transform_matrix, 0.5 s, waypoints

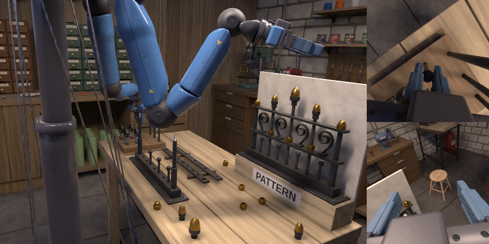R 491 -495 578, 79 -54 -29, -57 -82 0, 94. L 381 594 127, 23 23 -94, 71 -70 0, 18. Base. Camera -166 -1034 573, 45 86 -25, 89 -45 3
right matrix: 0.234 -0.566 0.791 0.491 -0.164 -0.825 -0.541 -0.495 0.958 -0.003 -0.286 0.578; gripper: 0.094
left matrix: 0.663 0.713 0.228 0.381 0.673 -0.701 0.235 0.594 0.327 -0.002 -0.945 0.127; gripper: 0.018
base: 0.000 0.000 0.000

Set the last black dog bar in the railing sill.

left matrix: 0.627 0.749 0.213 0.364 0.703 -0.662 0.260 0.468 0.336 -0.013 -0.942 0.192; gripper: 0.000
